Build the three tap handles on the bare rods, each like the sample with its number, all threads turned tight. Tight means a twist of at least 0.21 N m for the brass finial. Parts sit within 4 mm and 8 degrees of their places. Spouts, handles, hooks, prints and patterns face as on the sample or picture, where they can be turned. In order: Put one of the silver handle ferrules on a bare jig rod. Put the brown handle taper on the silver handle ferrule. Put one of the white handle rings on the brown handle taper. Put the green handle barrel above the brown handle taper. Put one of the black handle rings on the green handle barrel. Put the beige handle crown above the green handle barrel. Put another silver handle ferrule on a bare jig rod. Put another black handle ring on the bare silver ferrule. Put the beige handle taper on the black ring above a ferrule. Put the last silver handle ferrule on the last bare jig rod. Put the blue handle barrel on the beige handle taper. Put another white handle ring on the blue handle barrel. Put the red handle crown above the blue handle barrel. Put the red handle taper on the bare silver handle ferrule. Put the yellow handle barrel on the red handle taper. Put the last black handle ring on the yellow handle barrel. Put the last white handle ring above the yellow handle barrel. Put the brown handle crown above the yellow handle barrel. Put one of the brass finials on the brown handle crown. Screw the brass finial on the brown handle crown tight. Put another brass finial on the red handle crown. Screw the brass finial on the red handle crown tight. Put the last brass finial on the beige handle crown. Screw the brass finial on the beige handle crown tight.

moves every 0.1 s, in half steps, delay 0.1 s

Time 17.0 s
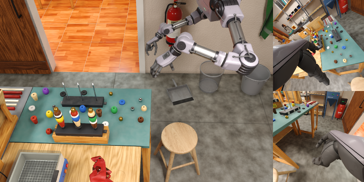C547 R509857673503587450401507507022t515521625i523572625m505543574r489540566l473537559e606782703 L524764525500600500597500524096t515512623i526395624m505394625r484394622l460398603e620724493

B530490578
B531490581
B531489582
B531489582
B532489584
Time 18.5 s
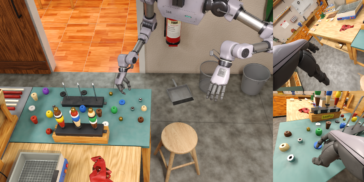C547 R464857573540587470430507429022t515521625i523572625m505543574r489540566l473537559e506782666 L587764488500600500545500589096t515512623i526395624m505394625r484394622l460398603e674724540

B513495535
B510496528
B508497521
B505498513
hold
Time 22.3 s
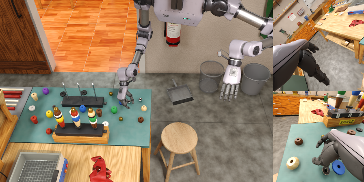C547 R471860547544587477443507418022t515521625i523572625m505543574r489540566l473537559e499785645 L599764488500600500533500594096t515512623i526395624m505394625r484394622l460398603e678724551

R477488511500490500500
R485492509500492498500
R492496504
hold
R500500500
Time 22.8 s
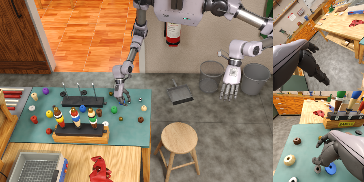C547 R466857550546586480449508414022t515521625i523572625m505543574r489540566l473537559e491784648 L599764488500600500533500594096t515512623i526395624m505394625r484394622l460398603e678724551

hold
hold
hold
R498504506500492500500
R497506514500484500500
R493508520500476502500
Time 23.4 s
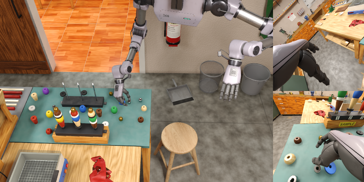C547 R466858551547586482452508412022t515521625i523572625m505543574r489540566l473537559e490784648 L599764488500600500533500594096t515512623i526395624m505394625r484394622l460398603e678724551

R495510522500470500500
R495508518500466500500
R497506512500466500500
R498506508500466500500
R498504506500466500500
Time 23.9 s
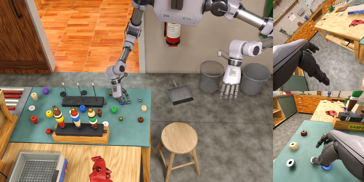C547 R465860557550587496480507402022t515521625i523572625m505543574r489540566l473537559e480782648 L599764488500600500533500594096t515512623i526395624m505394625r484394622l460398603e678724551

R498506506500466500500
R498508506500466498500
R500508506500466498500
R502510506500468500500
R506520506502472500500
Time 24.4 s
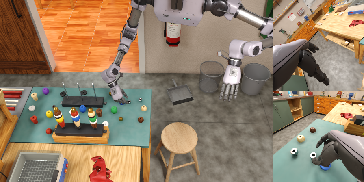C547 R465862559549586512512507401022t515521625i523572625m505543574r489540566l473537559e473783640 L599764488500600500533500594096t515512623i526395624m505394625r484394622l460398603e678724551

R508530506502480500500
R508528504500488500500
R508522502
hold
R502504500
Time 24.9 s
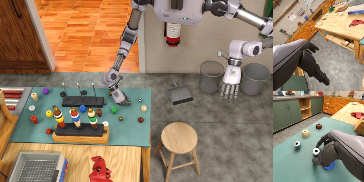C547 R467868560547586518525507403022t515521625i523572625m505543574r489540566l473537559e473784632 L599764488500600500533500594096t515512623i526395624m505394625r484394622l460398603e678724551

hold
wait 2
Rt500505500i500498501
Rt500506500i500497501
Rt500506500i500496500
Rt500505500i500493500
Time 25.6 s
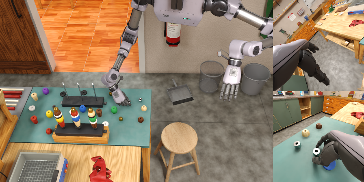C547 R467869560547586518524507403018t515524625i523571626m505543574r489540566l473537559e474784632 L599764488500600500533500594096t515512623i526395624m505394625r484394622l460398603e678724551

Rt500505500i500493500
Rt500505500
Rt500501499
Rt500506498i499493497m500500499r500500499l500500499
Rt501511496i499488495m500500497r500500497l500500497
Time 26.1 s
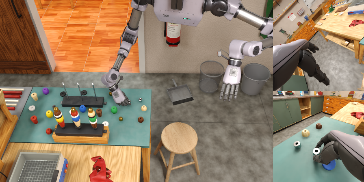C547 R467868560547586518524507403011t515529625i522565626m505543574r489540566l473537559e474784632 L599764488500600500533500594096t515512623i526395624m505394625r484394622l460398603e678724551

Rt502515496i499485495
R498486500i499487496m500500497r500500497
R498462500500502500500m500500497r500500497l500500498
R492438502500514502500m500500497l500500498
R484422505500532500500m500500497r500500497l500500498
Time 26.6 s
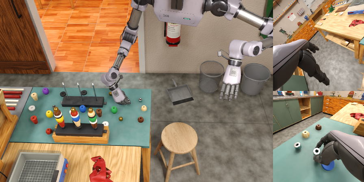C547 R467865560547587518524507403009t514530624i522563625m505543570r489540562l473537556e473784635 L599764488500600500533500594096t515512623i526395624m505394625r484394622l460398603e678724551

R478420505500544498500i499487495m500500497r500500497l500500498
R476428505500548498500
R474436506500548500500m500500497r500501497l500501498
R469440510500548500500
R463444510500548498500
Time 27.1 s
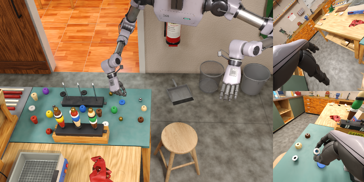C547 R461845561550587500486508401009t514530624i522563625m505544566r488541558l473538553e469776656 L599764488500600500533500594096t515512623i526395624m505394625r484394622l460398603e678724551

R459448512500550498500i499487496m500501498r500501499l500501499
R453452515500550500500
R447456517498548500500
R441460518498548500500t504514496m500501499r500501499l500501499
R437464520500550500500
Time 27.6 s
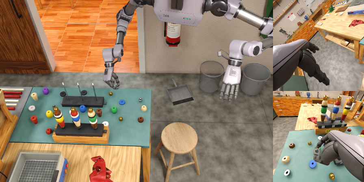C547 R449831564545586477444508418009t514530624i522563625m505545563r488542556l472539552e464765671 L599764488500600500533500594096t515512623i526395624m505394625r484394622l460398603e678724551

R435466520500550500500
R435468520500550500500
R435470520500550500500
R437474518500550500500
R439476518500550502500
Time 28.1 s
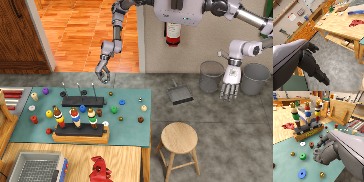C547 R431821568531586460413508451010t515530624i522563625m505545563r488543555l472540551e455754677 L599764488500600500533500594096t515512623i526395624m505394625r484394622l460398603e678724551

R441476518500550502500
R447478517500546500500
R455484513500538500500
R467488510500530500500
R478492507500520500500
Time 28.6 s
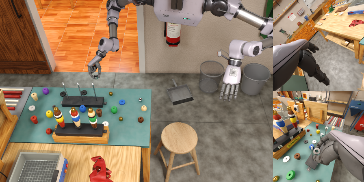C547 R416815572512586450401508491010t515530624i522563625m505545563r488543555l472540551e448748676 L599764488500600500533500594096t515512623i526395624m505394625r484394622l460398603e678724551

R488496505502512500500
hold
hold
hold
hold
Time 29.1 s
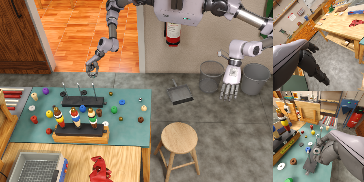C547 R413814573507586450400508501010t515530624i522563625m505545563r488543555l472540551e447749675 L599764488500600500533500594096t515512623i526395624m505394625r484394622l460398603e678724551

hold
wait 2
R497500486
R496502470
R498502462
R498504464
